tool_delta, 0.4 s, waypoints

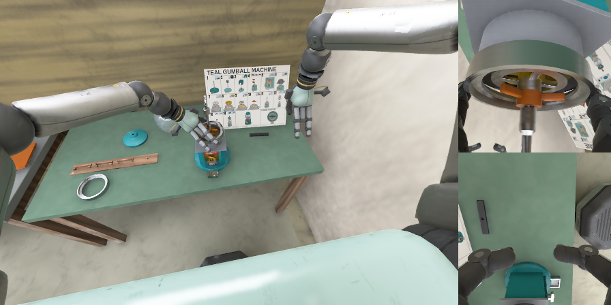R 250 461 517, 0 100 0, 15 1 -99, 35, tips 0 -28 129, 23 99 132, 0 26 131, -23 103 129. L -91 533 525, 61 76 23, -34 -1 94, 116, tips 0 63 149, 23 -104 128, 0 -71 148, -23 -103 128. Base. Camera 726, 0 80 60, 100 0 0

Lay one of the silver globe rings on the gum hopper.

R500500500500500500501t500499500i500503497m500500500r500500500 L501500502500510500486t500481503i500500500m500525506r500501501 B501500500
